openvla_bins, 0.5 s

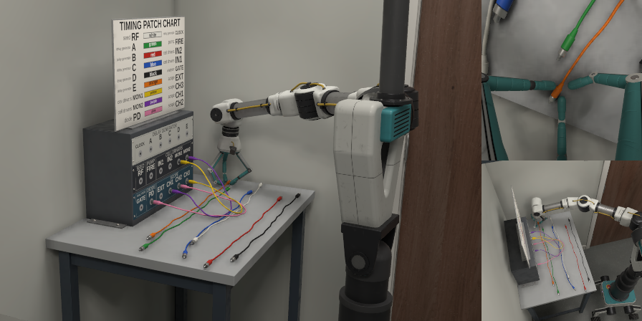R -53 104 2215, -8 95 29, -94 -17 30, 24, tips 0 -18 167, 16 9 168, -16 10 168. Base. Camera 656, 2 -97 -26

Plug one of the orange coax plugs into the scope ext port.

128 128 128 128 128 128 22 128 132 128 125 126 128 131 126 128 128 128 128
